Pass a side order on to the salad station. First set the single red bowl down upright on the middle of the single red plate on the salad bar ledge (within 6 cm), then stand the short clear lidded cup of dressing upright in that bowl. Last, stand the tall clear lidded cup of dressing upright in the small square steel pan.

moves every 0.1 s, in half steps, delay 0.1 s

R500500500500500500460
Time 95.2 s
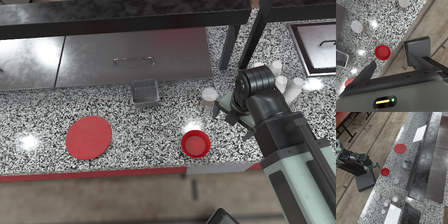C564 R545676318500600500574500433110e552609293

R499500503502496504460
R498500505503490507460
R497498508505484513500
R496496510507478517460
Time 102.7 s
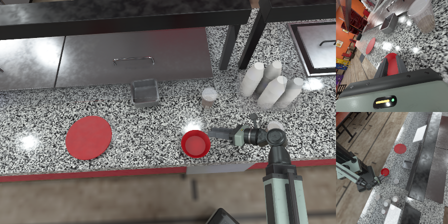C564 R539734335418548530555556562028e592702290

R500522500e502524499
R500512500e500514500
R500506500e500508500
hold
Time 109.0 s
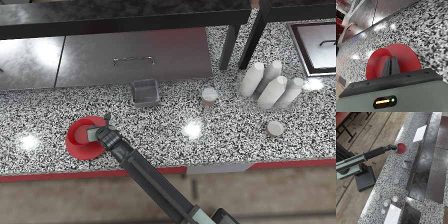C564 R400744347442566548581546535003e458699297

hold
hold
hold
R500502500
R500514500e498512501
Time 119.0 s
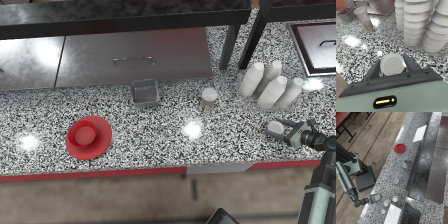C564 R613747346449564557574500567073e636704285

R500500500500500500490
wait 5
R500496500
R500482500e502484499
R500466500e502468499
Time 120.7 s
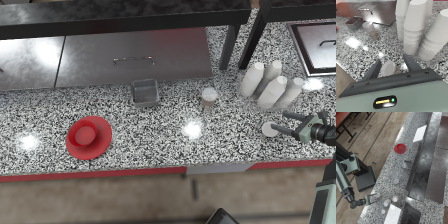C564 R613728346448564558574500567074e636685285

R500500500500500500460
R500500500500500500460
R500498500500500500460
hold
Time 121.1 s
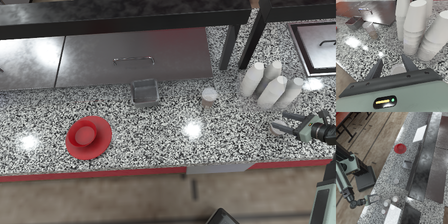C564 R613728347449564557574500567063e636685285

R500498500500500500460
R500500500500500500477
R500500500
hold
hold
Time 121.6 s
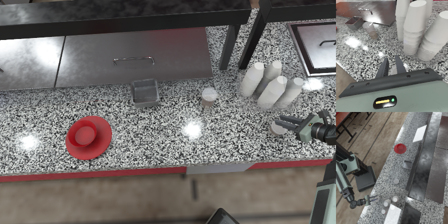C564 R613728347449564558574500567023e636685285

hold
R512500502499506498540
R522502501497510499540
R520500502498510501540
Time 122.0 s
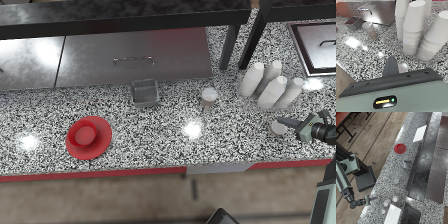C564 R614728347450564559576500565000e636685285

R516500502500508500540
R509500501499504498540
R504500500499502498540
R503500501500500500539
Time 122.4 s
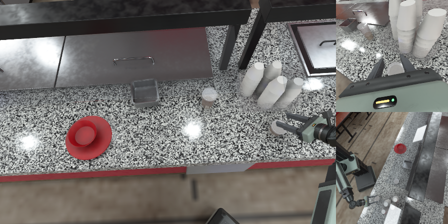C564 R617728347453564561579500561078e637685284

R500500500
hold
hold
hold
R500510500e498508501
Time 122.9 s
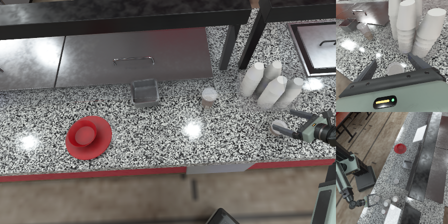C564 R617728347453564561579500561104e637685284

R500524500e498524501
R500540500e498536501
R500552500e497542503
R500558500500500500500e496544506
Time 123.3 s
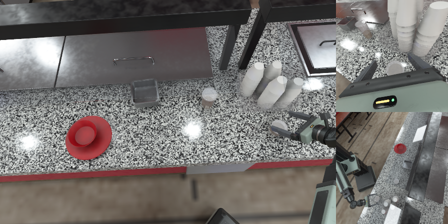C564 R617734347453565560579500561104e637692284

R500554500e497542503
R500548500e498542501
R500538500e502542495
R500522500e502528495
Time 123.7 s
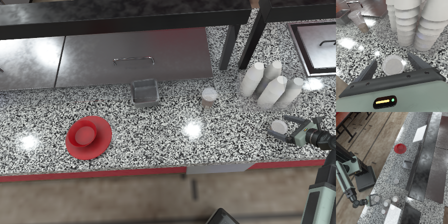C564 R617744347454566560579500561104e637700285

Re501508497
hold
hold
hold
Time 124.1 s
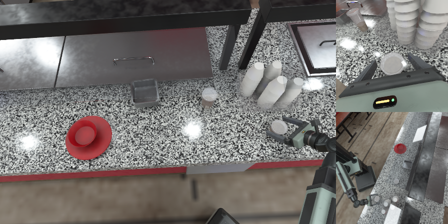C564 R617747347453564561579500561104e637704284

R500500500500500500460
R500500500500500500460
R500500500500500500460
hold
R500498500500500500460
R500498500500500500490
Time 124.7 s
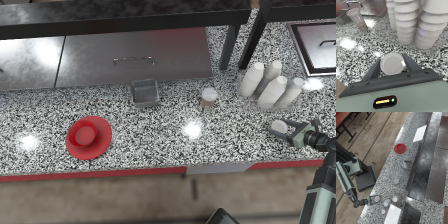C564 R617747347453564561579500561072e637704284

R500500500500500500490
R500500500500500500490
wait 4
R500498500
R500488500e499486498
R501470497e499470498
R499454498e501460497
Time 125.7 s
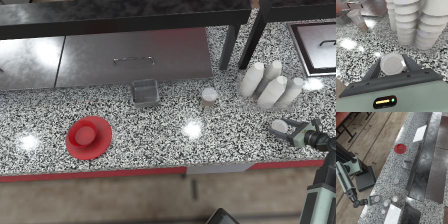C564 R617745347453564561579500561072e637703284

R500446500e501456497
R500444500e503456497
R500448500e501458497
R500452500e500458500
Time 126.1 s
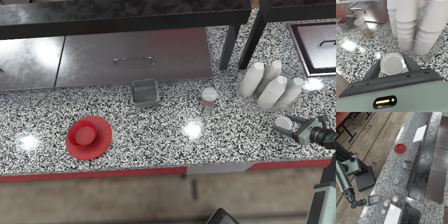C564 R617734347452563561579500561072e637693284

R500462500e497458503
R500478500e497472503
hold
hold
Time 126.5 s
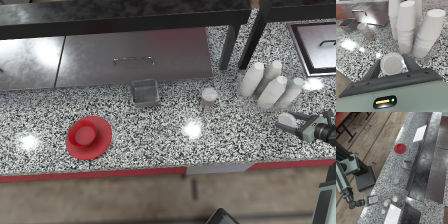C564 R617727347453564561579500561072e637684284

hold
hold
R478500500
R451500503500498500500
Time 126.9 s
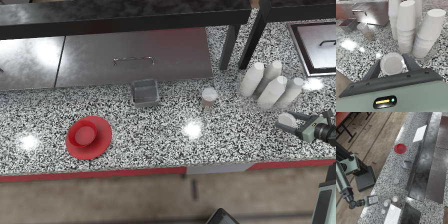C564 R616728347453564561579500561072e635684284

R425500503500494500500
R410498503500492500500
R400498505500492500500
R395498503500492500500
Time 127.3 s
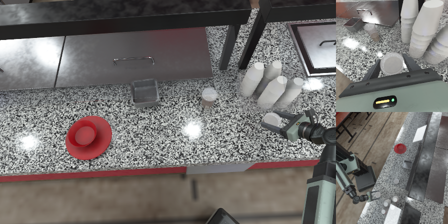C564 R599728348451565559577500564072e625684285

R397498502500494500500
R394498501500494500500
R392498502501494502500
R394496501501494502500
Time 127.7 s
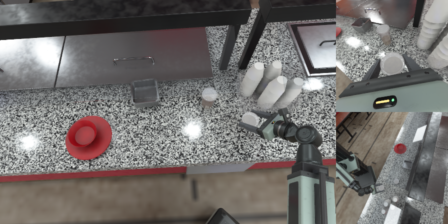C564 R576728349449565556573499568072e607684286

R396498501501494502500
R393498500500494500500
R395498499500494500500
R395498499
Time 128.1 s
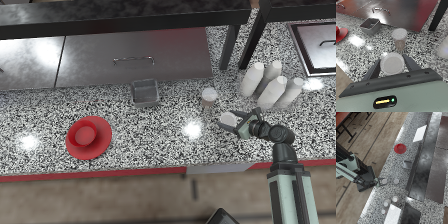C564 R549728349446565554570499571072e585684287

R395498499499496503500
R395496499501494502500
R395498499
R394498497500496500500
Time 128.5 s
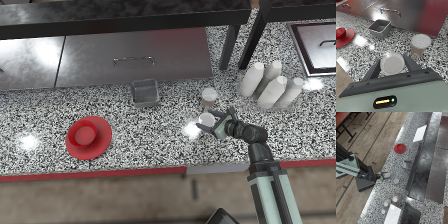C564 R525728349444565552568500573072e566684289

R394498497
R394498497
R396498496499496503500
R396498496
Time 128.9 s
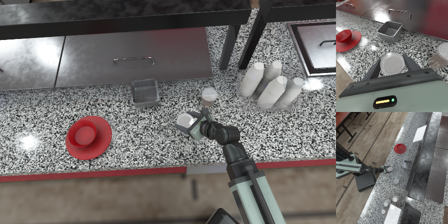C564 R502728348443565551567500574072e548684290

R396498496500498500500
R396498494
R396498494500498500500
R396498496
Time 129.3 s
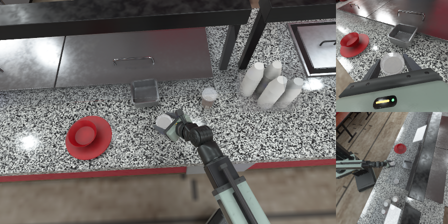C564 R478728347443565550566500575072e528684290

R396496496501498502500
R396496494
R395498492500498500500
R395498492
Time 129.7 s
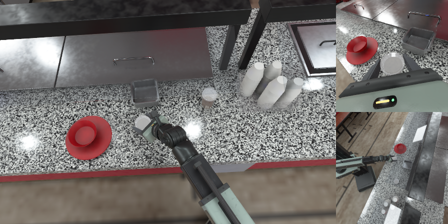C564 R455728346442565550565500576072e508684291

R396498494
R396498494500498500500
R396498494
R395498492
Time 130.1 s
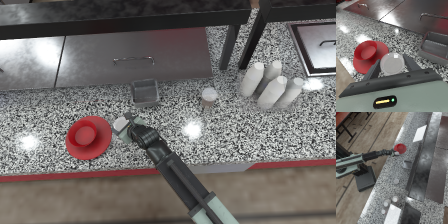C564 R431728344442565550565499576072e487684292

R395498492
R395498492501498502500
R397496494
R397498494
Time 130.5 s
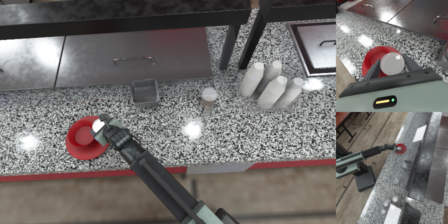C564 R407728343442564549564500577072e465684293

R406498494500498500500
R418498496
R439498495
R459498496
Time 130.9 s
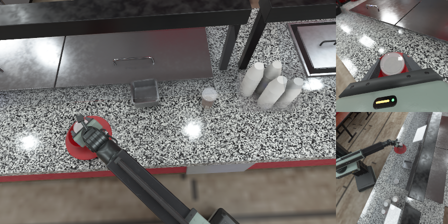C564 R390728342441565549564500577072e451684293

R478498499
R489498500
hold
hold
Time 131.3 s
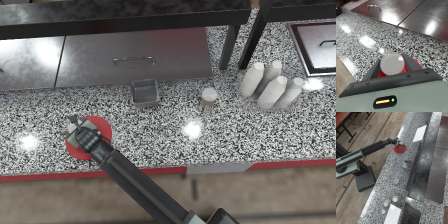C564 R386728341441564549564500577072e445684293

hold
R502504499
R500516500e501518502
R500534500e501532502
R500546500e499542503
